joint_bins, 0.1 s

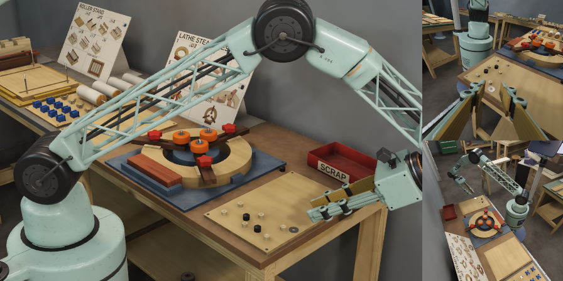R joints 140 52 78 9 106 8, -436 -456 75, 73 42 -54, 50 -87 0, 39. Torso joints 10. Camera -1154 538 827, 67 -60 -43, -67 -74 -1

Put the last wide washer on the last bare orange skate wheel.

128 127 134 128 124 128 57 128
